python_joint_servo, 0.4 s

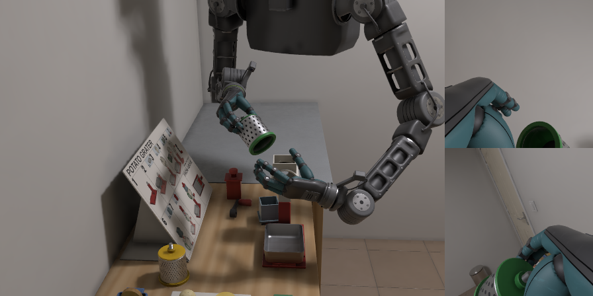R joints -9 13 -41 129 -7 -42 74, 396 84 341, 22 84 -50, 97 -17 16, 61, tips 15 10 124, 24 87 126, 6 86 125, -10 42 56. L joints -4 32 -19 79 159 -69 -19, 419 185 279, -21 -84 50, -97 25 1, 96, tips 15 8 124, 21 -102 125, 4 -102 125, -12 -103 121. Torso joints 593. Base. Camera 1344 772 749, -72 -59 -37, -62 78 -5
right.servo_j([-0.155, 0.230, -0.724, 2.256, -0.125, -0.740, 1.298])
right.gripper.move(0.061)
right.move_thumb(0.015, 0.010, 0.124)
right.move_index(0.024, 0.087, 0.126)
right.move_middle(0.006, 0.086, 0.125)
right.move_ring(-0.010, 0.042, 0.056)
left.servo_j([-0.078, 0.553, -0.326, 1.384, 2.780, -1.203, -0.337])
left.gripper.move(0.096)
left.move_thumb(0.015, 0.008, 0.124)
left.move_index(0.021, -0.102, 0.125)
left.move_middle(0.004, -0.102, 0.125)
left.move_ring(-0.012, -0.103, 0.121)
torso.move(0.593)
base.move(0.000, 0.000, 0.000)

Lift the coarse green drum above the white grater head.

right.servo_j([-0.154, 0.230, -0.724, 2.256, -0.124, -0.741, 1.296])
right.gripper.move(0.047)
right.move_thumb(0.016, 0.032, 0.121)
right.move_index(0.023, 0.076, 0.126)
right.move_middle(0.006, 0.075, 0.123)
left.servo_j([-0.123, 0.459, -0.245, 1.466, 2.665, -1.174, -0.257])
left.gripper.move(0.085)
left.move_thumb(0.015, 0.000, 0.125)
left.move_index(0.021, -0.100, 0.126)
left.move_middle(0.004, -0.100, 0.125)
left.move_ring(-0.012, -0.101, 0.121)
